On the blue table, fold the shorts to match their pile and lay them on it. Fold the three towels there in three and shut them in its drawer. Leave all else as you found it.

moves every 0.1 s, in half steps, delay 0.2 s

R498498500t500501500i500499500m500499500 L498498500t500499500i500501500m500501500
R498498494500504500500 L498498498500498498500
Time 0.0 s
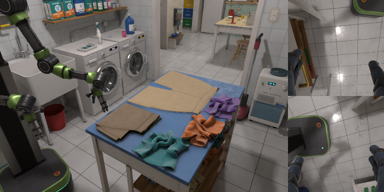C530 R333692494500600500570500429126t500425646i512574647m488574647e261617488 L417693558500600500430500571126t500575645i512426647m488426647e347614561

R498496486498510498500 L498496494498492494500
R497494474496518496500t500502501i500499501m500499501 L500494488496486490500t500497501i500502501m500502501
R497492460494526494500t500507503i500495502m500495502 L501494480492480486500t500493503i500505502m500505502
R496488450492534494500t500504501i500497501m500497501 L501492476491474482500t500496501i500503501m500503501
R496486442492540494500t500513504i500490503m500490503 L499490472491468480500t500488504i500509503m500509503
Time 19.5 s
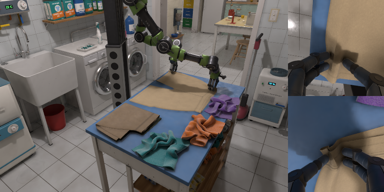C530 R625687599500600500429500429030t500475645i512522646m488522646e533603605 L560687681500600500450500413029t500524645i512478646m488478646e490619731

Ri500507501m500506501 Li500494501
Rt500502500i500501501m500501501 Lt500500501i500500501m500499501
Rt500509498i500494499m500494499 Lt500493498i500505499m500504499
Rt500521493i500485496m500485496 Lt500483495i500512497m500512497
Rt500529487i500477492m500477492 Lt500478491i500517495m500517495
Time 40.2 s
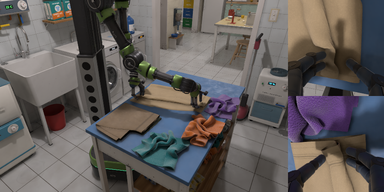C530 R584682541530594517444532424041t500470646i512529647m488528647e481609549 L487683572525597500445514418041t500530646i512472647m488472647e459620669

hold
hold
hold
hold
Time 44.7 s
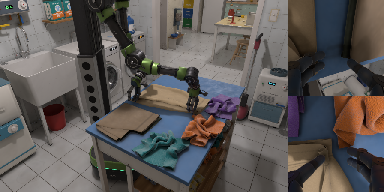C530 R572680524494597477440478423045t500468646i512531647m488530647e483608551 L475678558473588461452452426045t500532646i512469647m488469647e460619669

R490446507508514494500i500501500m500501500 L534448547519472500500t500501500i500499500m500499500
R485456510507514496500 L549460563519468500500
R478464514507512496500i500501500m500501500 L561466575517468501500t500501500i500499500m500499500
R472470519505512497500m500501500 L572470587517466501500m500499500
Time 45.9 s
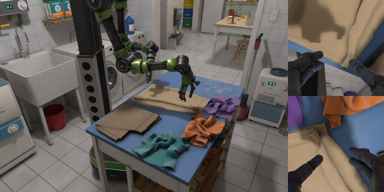C530 R561663531498599489424491435051t500465646i512533647m488533647e469615555 L505662593487597479496478403051t500535646i512467647m488467646e450619681

R469488518506510498500 L578492600513466498500
R469488515504510499500 L577492598511466498500
R471490514503510498500 L577494598509466496500
R471490514503510498500 L577494598509466496500
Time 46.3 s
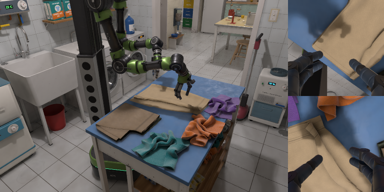C530 R556661534499600493420495441052t500465646i512534647m488534647e462617557 L519660610490599486515487402052t500535646i512466647m488466646e449619680

R471490514503510498500 L577494598511466495500
R471490514504510499500 L577494598509466496500
R473492513503510501500 L577494598509466496500
R473492513503510501500 L575496599511464498500
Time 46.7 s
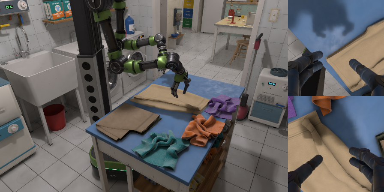C530 R552660536500600495416497445052t500465646i512534647m488534647e457618559 L532659626494599489533491406052t500535646i512466647m488466646e449619678

R473494513504510499500 L575496599511464498500
R472494512504510499500 L575496599511466498500
R472494512504510499500 L574496597509466496500
R473494510502508499500 L568496589509468496500
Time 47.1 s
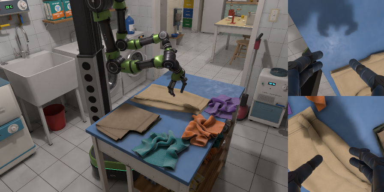C530 R548659538499600497413498450052t500465646i512534647m488534647e453619561 L545658643497600493552496414052t500535646i512466647m488466646e453620675

R477496508502508499500 L560498580509472496500
R483498507502506499500 L547498565508478497500
R486500504 L535498549506484498500
L520498530503490498500
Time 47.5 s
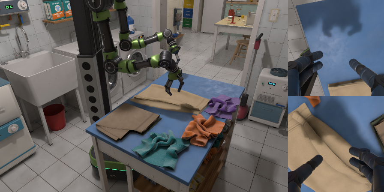C530 R543658540500600499411499454052t500465646i512534647m488534647e448619562 L556658658499600497566499425052t500535646i512466647m488466646e460620675

R494498502
L502500506502498499500
L498500501
hold
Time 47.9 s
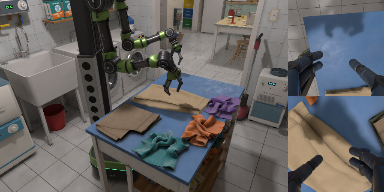C530 R542658541500600499410500456052t500465646i512534647m488534647e447619563 L561658664500600499572500430052t500535646i512466647m488466646e464619675

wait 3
L497498499
hold
hold
B498501496
B493506485
L497498499 B486512469
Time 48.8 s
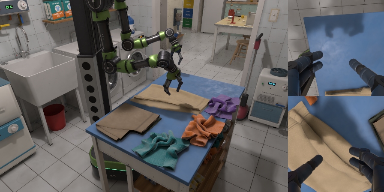C530 R542658541500600499410500456052t500465646i512534647m488534647e447619563 L561658664500600500572500430052t500535646i512466647m488466646e464619675

B478519454
B472524442
B469528433
B467530427
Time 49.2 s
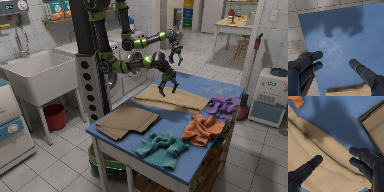C530 R531658536500600500407500463052t500465646i512534647m488534647e437619567 L560658658500600500566500425052t500535646i512466647m488466646e463620677

B467531427
B469529431
B473525438
B477520449
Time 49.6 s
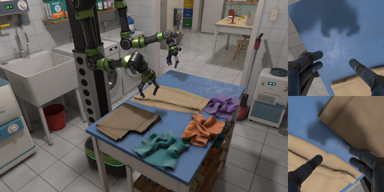C530 R500658533500600499402500483052t500465646i512534647m488534647e415619581 L553658646500600500550500413052t500535646i512466647m488466646e463619684

B483514464
B491507481
hold
hold
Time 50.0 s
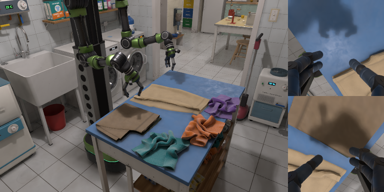C530 R478658534500600499400500498052t500465646i512534647m488534647e401619594 L547658638500600500536500407052t500535646i512466647m488466646e464619688

hold
hold
hold
hold
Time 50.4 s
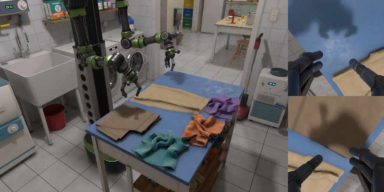C530 R477658533500600500400500499052t500465646i512534647m488534647e400619595 L547658636500600500535500406052t500535646i512466647m488466646e464619688

hold
hold
hold
E503500
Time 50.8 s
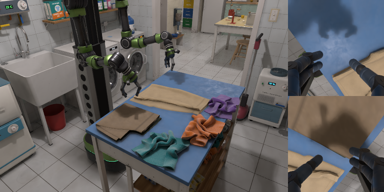C530 R476658534500600499400500499052t500465646i512534647m488534647e400619595 L547658637500600500535500406052t500535646i512466647m488466646e463619688

E521500
E550500
E577500
E588500
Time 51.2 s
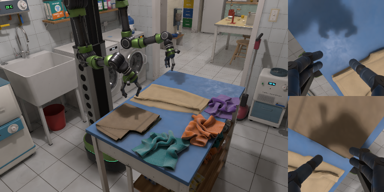C530 R476658534500600499400500499052t500465646i512534647m488534647e400619595 L547658637500600500535500406052t500535646i512466647m488466646e463619688

E576500
hold
hold
hold
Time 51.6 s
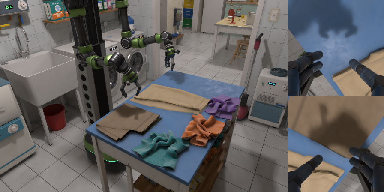C530 R476658534500600499400500499052t500465646i512534647m488534647e400619595 L547658637500600500535500406052t500535646i512466647m488466646e463619688

hold
hold
hold
hold
R510500508 L500500493
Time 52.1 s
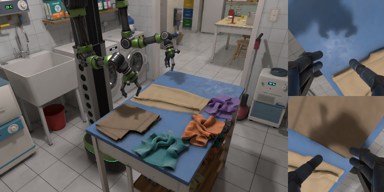C530 R476658534500600499400500499052t500465646i512534647m488534647e400619595 L547658637500600500535500406052t500535646i512466647m488466646e463619688

R525500515 L502500482
R544500525 L505500465500498500500
R559502532i500501500m500501500 L509502453t500501500i500499500m500499500
R573504539 L512506443500496500500
R578508543 L513510438
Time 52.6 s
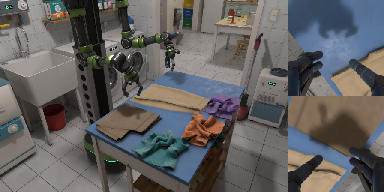C530 R480658535500600499400500499052t500465646i512534647m488534647e401619594 L547658634500600500535500406052t500535646i512466647m488466646e465619688

R582510545500502500500 L510514437500496500500
R580512545 L510516437499496498500
R578514543 L508518438499496498500
R574518544t500499500m500501500 L507520439499496498500i500499500m500499500
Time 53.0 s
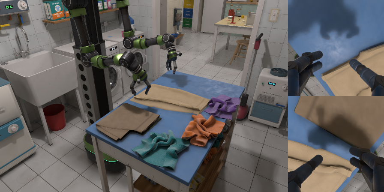C530 R492659542499600499400499499052t500465646i512535647m488535647e406619592 L550660624500600501537501407053t500536646i512466647m488466646e470619684

R572520540 L506524442499496498500
R569522540 L503526444
R565524538501502497500 L502530447500496500500
R563526539t500499500i500501500 L501530448498496501500t500501500
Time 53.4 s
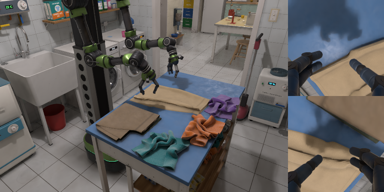C530 R505662549499600499400499500053t500464646i512535647m488535647e413617590 L551663614500600501539500408053t500536646i512465647m488465646e474618680

R559528537 L499532450
R558530535 L497532451499496498500
R557534536 L494536453
R556540534 L494540453499496498500
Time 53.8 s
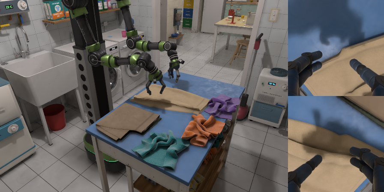C530 R517668555499600500400499501054t500463646i512535647m488535646e421615589 L552669604499600500541501409054t500536646i512465647m488465646e478616674

R553550534 L492548454
R549560532 L492554457
R536562524 L493556469
R523558516 L494552480
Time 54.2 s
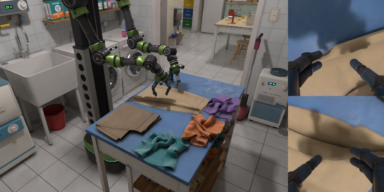C530 R526674560499600500400499501055t500463646i512535647m488535646e427614589 L551675597500600500543500410054t500537646i512465647m488465646e479615671

R510544508 L496542491
R501532504 L496530498
hold
R498508501 L498506501
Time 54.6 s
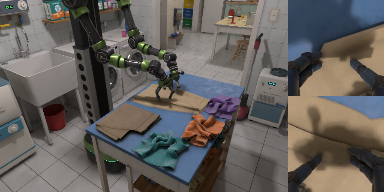C530 R531684563499600500400499501055t500463646i512535647m488535646e432611589 L551684593500600500543500410054t500537646i512465647m488465646e481614668

R498504501 L498504501
hold
Ri500501500 Lm500499501
hold
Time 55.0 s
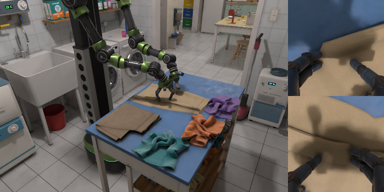C530 R531685564500600499400500501055t500463646i512535647m488535646e433611589 L550686593500600500543500410054t500537646i512465647m488465646e482613668

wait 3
R496502498500502500500 Lt500501500
R495502493i500502501
R492502488500504500500
R490502482
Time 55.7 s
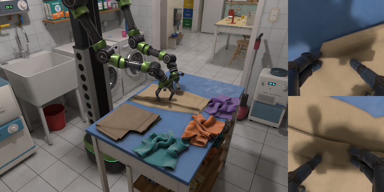C530 R531685564500600500400500501055t500463646i512535646m488536646e433611589 L551686593500600500543500410055t500536645i512465647m488464647e482613668

R488502479500504500500
R486502476500504500500i500501500m500500501
R486500476
R483500475500504500500
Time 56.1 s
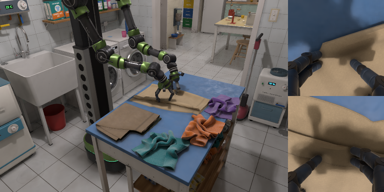C530 R530686561500600500400500503055t500463646i512536647m488535646e432611588 L551686593500600500543500410055t500537645i512465647m488465647e482613668

R483500475t500499499m500502500
R483502475500504500500i500500499 Lm500499500
R483502475498504501500i500499500
R484502477498504501500 Lt500501500
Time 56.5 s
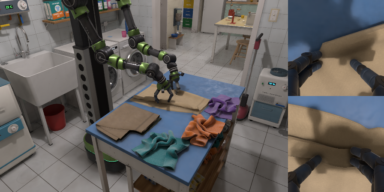C530 R528685557500600500400500505056t500463645i512536647m488535647e431612587 L551686593500600500543500410055t500537645i512465647m488464647e482613668

R486500476498504501500 Lm500499501
R486500476499504498500t500501501
R485500474499506498500
R486500476
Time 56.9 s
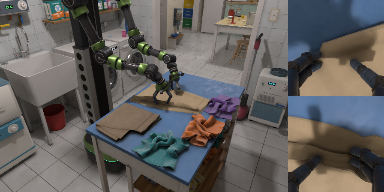C530 R526686553499600499400499507056t500463645i512536647m488535647e430612586 L551686593500600500543500410055t500537645i512465647m488464646e482613668

R486500476500506500500 Lt500501500
R486500476
R486500476500506500500m500499500
R486500476500506500500
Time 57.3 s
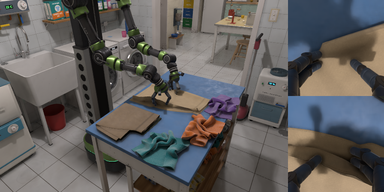C530 R523686549500600499401500511056t500463646i512536647m488536647e428612585 L551686593500600500543500410055t500537645i512464647m488464647e482613668

R486500476500506500500
R486498476500506500500
R486498480
R489498484498504501500
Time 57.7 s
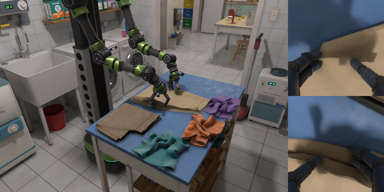C530 R521686545500600500401500513055t500463646i512536647m488536647e427613585 L551686593500600500543500410055t500537645i512464647m488464647e482613668

R491500487498504501500
R493498490
R495498493500502500500
hold
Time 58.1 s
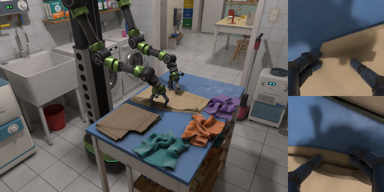C530 R519686542500600499401500516055t500463646i512536647m488536647e426613584 L551686593500600500543500410055t500537645i512464647m488464647e482613668

Lt500500501
hold
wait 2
R498490501 Lt500501500m500499500
R499480503
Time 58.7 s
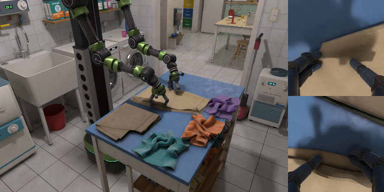C530 R519686541500600499401500516055t500463646i512536647m488536647e426613584 L551686593500600500543500410055t500536646i512464647m488464647e482613668

R498470504
R498466508
R503474518
R508484529
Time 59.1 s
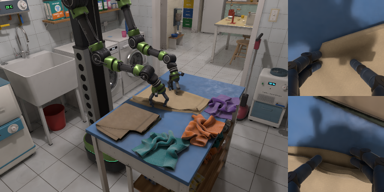C530 R519683542500600499401500516055t500463646i512536647m488536647e426613584 L551686593500600500543500410055t500537646i512464647m488464646e482613668

R515494543
R522498553500498500500 Lt500501500
R527498559
R525500558 Lt500501499
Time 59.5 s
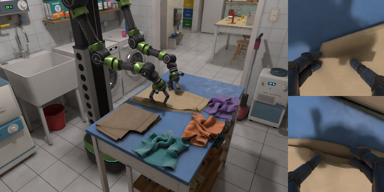C530 R521680548500600499401500516055t500463646i512536647m488536647e426613586 L551686593500600500543500410055t500537646i512464647m488464646e482614668

R518502546500498500500
R509508530
R501520516
R498530508 Lm500499501
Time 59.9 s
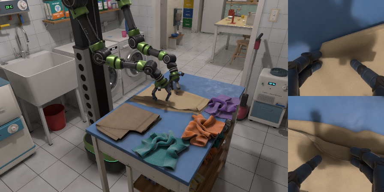C530 R525681556500600499401500515055t500463646i512536647m488535647e427613588 L551686593500600500543500410055t500537645i512464647m488464646e482613668

R497534502
R498528501
R497518499 Lt500501501
hold
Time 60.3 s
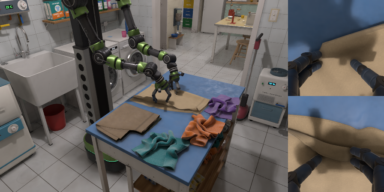C530 R525685557500600499401500515055t500463646i512536647m488535647e427613589 L551686593500600500543500410055t500537645i512464647m488464647e482613668

R496506501 Lt500500501m500499501
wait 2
Rt500503499i500497499m500498500 Lt500496500i500503500m500503500
Rt500510498i500492498m500493499 Lt500489498i500508499m500508499
Rt500516497i500488498m500488499 Lt500483496i500513498m500514498
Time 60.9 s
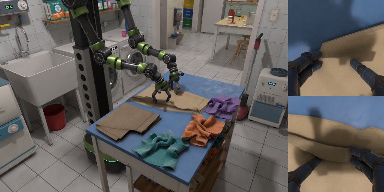C530 R525686557500600499401500515055t500463646i512536647m488536646e428613588 L551686593500600500543500410055t500537646i512464647m488465647e482613668

Rt500515497i500488498m500487499 Li500512498m500513498
Rt500513497i500489498m500487498 Lt500491498i500509498m500510498
Rt500506499i500493499m500491499 Lt500497501i500505500m500505500
Rt500501500i500497500m500495500 Lt500500501i500502500
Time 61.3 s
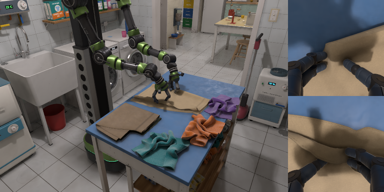C530 R525686557499600500401500515029t500479642i512524645m488527645e428613588 L550686593500600500543500410028t500521642i512476645m488476645e482613668

Rt500495502i500502501m500500501 Lt500504502i500498501m500498501
Rt500490503i500507502m500505502 Lt500508502i500495501m500495501
Rt500490503i500508502m500506502 Lt500509502i500494501m500494501
Rt500492502i500507502m500506502 Lt500508501i500495501m500494501
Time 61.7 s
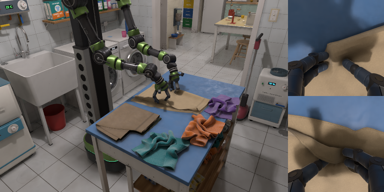C530 R525686557500600499401500515025t500480643i512521645m488523645e428613588 L550686593500600500543500410027t500522644i512477645m488478645e482614668

Rt500494501i500505501m500506502 Lt500506501m500494502
Rt500502500i500499500m500501501 Lt500499500i500501500m500499501
Rt500508498i500495499m500497500 Lt500492499i500506499m500505500
Rt500514497i500490498m500493499 Lt500485496i500511498m500510498
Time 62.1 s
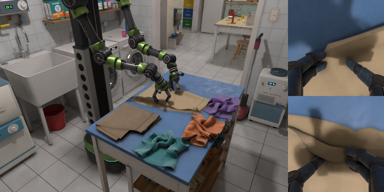C530 R525686557500600499401500515038t500471645i512527646m488525645e428613588 L551686593500600500543500410038t500528645i512473646m488474646e482613668

Rt500514495i500489497m500491498 Lt500484495i500512497m500511497
Rt500515495i500487497m500488498 Lt500485495i500512497m500512497
Rt500508498i500492499m500491499 Lt500493499i500507499m500507499
Rt500506499i500494499m500492499
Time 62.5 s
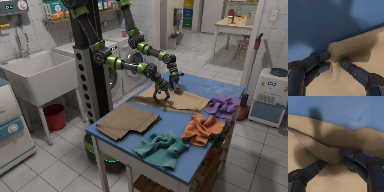C530 R525686557500600499401500515016t500485641i512518644m488519644e428613588 L550687593500600500543500410013t500514641i512483644m488483644e482614668

Rt500501501i500497500m500496500 Lt500501502i500501501m500501501
Rt500501501i500497500m500497500
Rt500500502i500499501m500499501 Lt500502502m500500502
Rt500506499i500495499m500495499 Lt500497500i500504499m500503500
Rt500508497i500493498m500493498 Lt500494498i500506498m500505498
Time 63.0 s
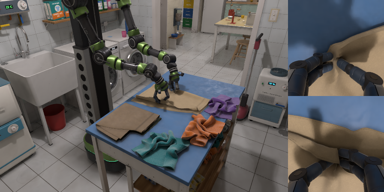C530 R525686557500600499401500515005t500490642i512512644m488512644e428613588 L550687593500600500543500410006t500510642i512486645m488488644e482614668

Rt500514493i500487495m500487496 Lt500487494i500512496m500511496
Lt500486493i500513495m500512495
Rt500520488i500483492m500482492 Lt500482490i500517493m500516493
Rt500521487i500483492m500482491
Rt500522487i500482492m500481491 Lt500481489i500517492m500516493
